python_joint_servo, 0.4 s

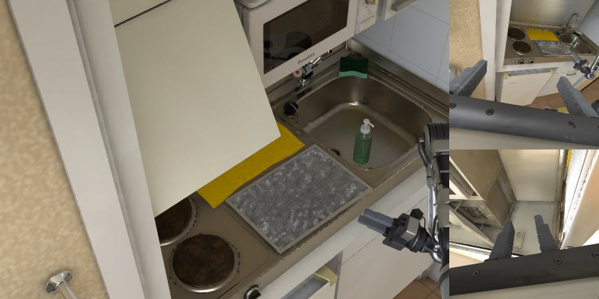R joints -15 99 -79 137 -91 -116 40, 232 -405 981, 93 -23 29, 24 -23 -94, 32. L joints 93 68 -42 75 -44 92 -36, 436 330 1296, 34 -88 -34, -93 -37 3, 110. Torso joints 380. Camera 433 651 2306, 10 -69 -71, -99 -10 -5
right.servo_j([-0.269, 1.728, -1.370, 2.388, -1.594, -2.026, 0.698])
right.gripper.move(0.032)
left.servo_j([1.623, 1.193, -0.739, 1.310, -0.772, 1.602, -0.630])
left.gripper.move(0.110)
torso.move(0.380)

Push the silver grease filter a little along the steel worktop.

finish()
